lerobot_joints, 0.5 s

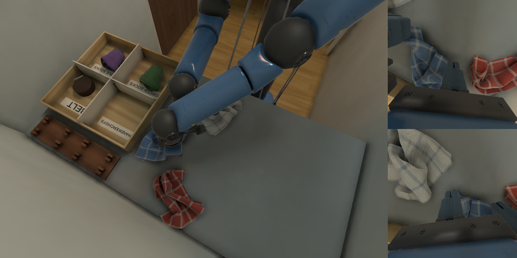R joints -12 0 97 5 -96 77, 432 -121 73, 0 9 -100, 90 43 4, 2. L joints -36 44 29 0 -73 -21, 542 -123 70, 0 0 -100, 84 54 0, 2. Torso joints 749. Base. Camera 665 47 731, -31 -22 -93, -49 87 -4
{"right_j1.pos": -11.7, "right_j2.pos": 0.5, "right_j3.pos": 96.9, "right_j4.pos": 5.4, "right_j5.pos": -96.2, "right_j6.pos": 76.7, "right_grip.pos": 2, "left_j1.pos": -36.3, "left_j2.pos": 44.2, "left_j3.pos": 29.2, "left_j4.pos": 0.0, "left_j5.pos": -73.2, "left_j6.pos": -21.0, "left_grip.pos": 2, "t1.pos": 749.4, "forward.pos": 0.0, "left.pos": 0.0, "turn_left.pos": 0.0}

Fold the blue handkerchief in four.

{"right_j1.pos": -11.7, "right_j2.pos": 0.6, "right_j3.pos": 95.4, "right_j4.pos": 5.4, "right_j5.pos": -94.9, "right_j6.pos": 76.5, "right_grip.pos": 0, "left_j1.pos": -36.2, "left_j2.pos": 46.2, "left_j3.pos": 23.7, "left_j4.pos": 0.1, "left_j5.pos": -69.7, "left_j6.pos": -21.0, "left_grip.pos": 0, "t1.pos": 786.9, "forward.pos": 0.0, "left.pos": 0.0, "turn_left.pos": 0.0}
